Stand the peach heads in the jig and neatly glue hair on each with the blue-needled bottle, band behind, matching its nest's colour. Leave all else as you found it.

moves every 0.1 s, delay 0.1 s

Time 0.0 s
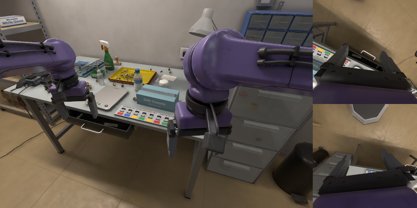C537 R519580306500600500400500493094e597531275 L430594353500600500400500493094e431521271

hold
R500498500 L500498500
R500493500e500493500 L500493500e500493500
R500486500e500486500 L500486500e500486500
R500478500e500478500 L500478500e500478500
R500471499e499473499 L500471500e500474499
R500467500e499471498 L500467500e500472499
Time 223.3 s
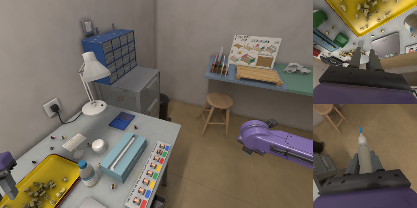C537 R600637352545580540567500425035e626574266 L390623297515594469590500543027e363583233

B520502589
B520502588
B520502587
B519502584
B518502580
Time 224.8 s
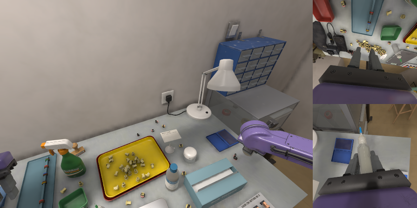C537 R600637352545580540566499425035e627574266 L390623297515594469590500543027e363583233

hold
hold
hold
hold
L500512501 B500500500
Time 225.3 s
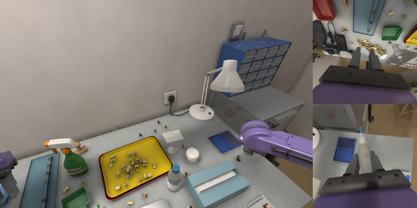C537 R600637352545580540567500425035e627575266 L390623297515594469590500543027e363583233

L502526502
L504549504500501500500
L505567506
L505581507
L505584507501502500500
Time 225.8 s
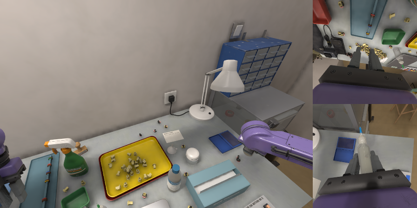C537 R600637352545580540567500425035e627575266 L391635298515594468590500543027e363583234

L504573506
L503557504
L502535503
L501518501
hold
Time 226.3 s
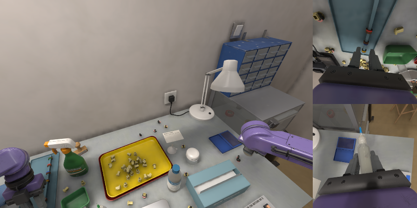C537 R601637352545580540567500425035e627575265 L392662300514594468591500541027e364582242

hold
hold
hold
L499504500
L499509500
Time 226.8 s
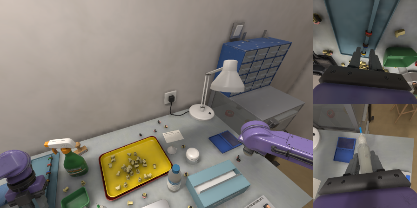C537 R601637352545580540567500425035e627575266 L393663300514594469591500541027e364582242

L499513500
L499513500
L499510500
hold
L500503500
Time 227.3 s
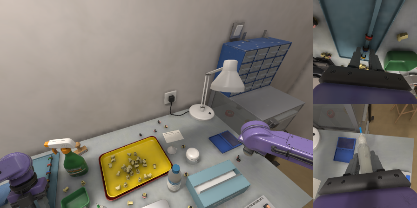C537 R601637352545580540567500425035e627575265 L392667300514594469591500541027e364581244

hold
hold
L500500500500500500487
hold
hold
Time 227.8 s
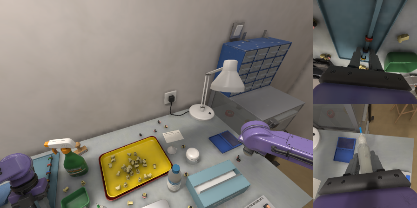C537 R601637352545580540567500425035e627575265 L392668300514594469591500541016e364581244

hold
L500500500500500500496
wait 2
L500495500
L500490500
L500484500
L501480500500499500500
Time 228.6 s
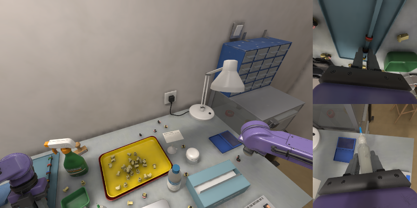C537 R601637352545580540567500425035e627575265 L392667300514594469591500541017e364581244

L503474503500492500500
L507469507500482500500
L514458514500466500500
L519449520500451500500
L523441525500440500500
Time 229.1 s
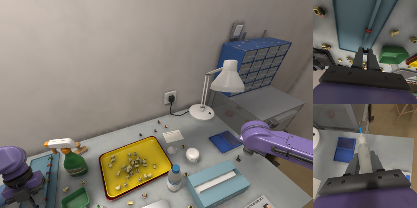C537 R601637352545580540567500425035e627575265 L394657302519594472584500555017e364582240

L524439527499435500500
L524438528499433499500
L524437529500432499500
L523436529500431499500
L522436529500431499500
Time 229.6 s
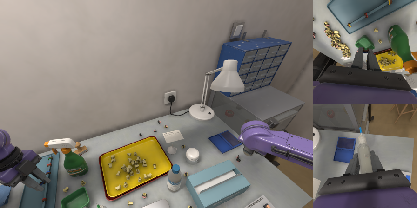C537 R601637352545580540567499425035e627575266 L403633313533594495514500599017e363583234

L520439529500431499500
L519445529500431499500
L518461528500431499500
L518479527501431499500
L517492526501431500500e506472527
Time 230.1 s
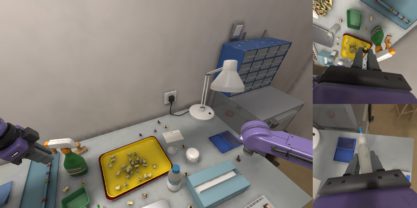C537 R601637352545580540567499425035e627575266 L411611324524594524429500571017e363578237

L516498526501431500500
L516498525501431500500
L517499524501431499500
L517498522501431500500e533446548
L516498521501431500500e542446549
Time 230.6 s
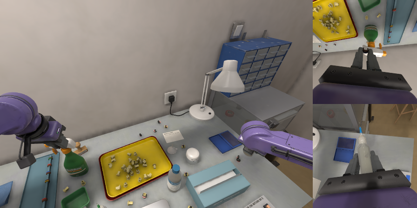C537 R601637352545580540567499425035e627575266 L417609334495594533401499486017e368564250

L517498520501431500500e551447549
L517499519501431500500e559450547
L519498518501431501500e565456544
L519498517501433501500e570461539
L518498515501443501500e568466529
